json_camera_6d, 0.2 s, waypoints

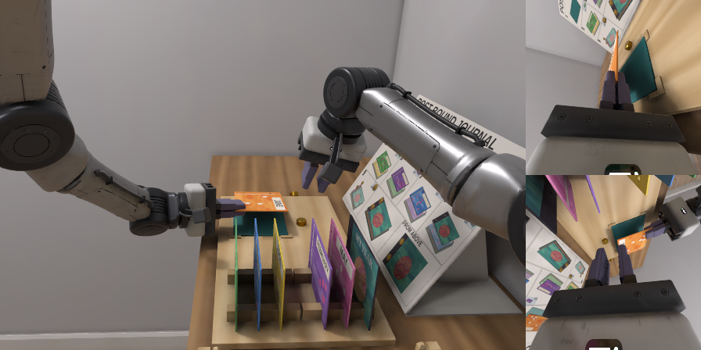R 88 6 733, -28 73 63, -96 -23 -16, 18. L -52 66 867, 94 -2 34, -5 98 20, 2. Base. Camera 452, 3 -93 -38
{"right": {"position": [0.088, 0.006, 0.733], "rotation": [-0.024, 0.648, -0.762, -0.961, -0.226, -0.162], "gripper": 0.018}, "left": {"position": [-0.052, 0.066, 0.867], "rotation": [0.337, 0.206, -0.918, -0.048, 0.978, 0.202], "gripper": 0.002}, "base": [0.000, 0.000, 0.000]}

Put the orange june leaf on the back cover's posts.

{"right": {"position": [0.104, 0.032, 0.691], "rotation": [0.016, 0.650, -0.760, -0.988, -0.108, -0.113], "gripper": 0.017}, "left": {"position": [-0.051, 0.071, 0.871], "rotation": [0.340, 0.164, -0.926, -0.052, 0.986, 0.156], "gripper": 0.000}, "base": [0.001, 0.000, 0.000]}
